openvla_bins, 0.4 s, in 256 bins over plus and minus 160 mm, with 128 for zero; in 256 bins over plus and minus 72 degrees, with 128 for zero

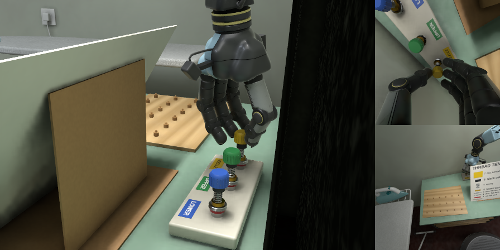R 94 8 635, 14 89 44, -58 -29 76, 24, tips 0 -24 176, 30 20 178, 0 23 178, -30 20 178. Camera 1077, 2 -94 -34

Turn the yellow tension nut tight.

128 128 129 127 168 142 14 128 130 127 128 127 128 128 127 128 128 128 127
